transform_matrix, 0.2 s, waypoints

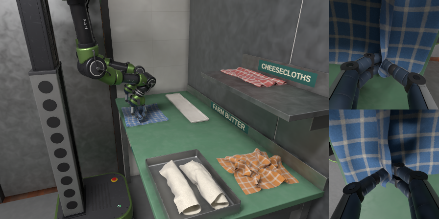R 331 -71 831, 5 0 -100, 100 0 5, 0, tips 0 -1 144, 12 7 146, -12 8 146. L 334 163 831, 5 0 -100, -100 0 -5, 0, tips 0 1 143, 12 -7 146, -12 -7 146. Base. Camera 103 -1269 1393, 28 88 -39, 95 -31 -1
right matrix: -0.001 0.999 0.050 0.331 1.000 0.001 0.000 -0.071 0.000 0.050 -0.999 0.831; gripper: 0.000; thumb: 0.000 -0.001 0.144; index: 0.012 0.007 0.146; middle: -0.012 0.008 0.146
left matrix: 0.001 -0.999 0.051 0.334 -1.000 -0.001 -0.002 0.163 0.002 -0.051 -0.999 0.831; gripper: 0.000; thumb: 0.000 0.001 0.143; index: 0.012 -0.007 0.146; middle: -0.012 -0.007 0.146
base: 0.000 0.000 0.000

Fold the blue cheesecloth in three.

right matrix: -0.001 1.000 0.017 0.335 1.000 0.001 -0.002 -0.070 -0.002 0.017 -1.000 0.825; thumb: 0.000 0.016 0.133; index: 0.012 -0.008 0.139; middle: -0.012 -0.008 0.139
left matrix: 0.001 -1.000 0.018 0.338 -1.000 -0.001 -0.004 0.162 0.004 -0.018 -1.000 0.824; thumb: 0.000 -0.015 0.134; index: 0.012 0.007 0.139; middle: -0.012 0.007 0.139
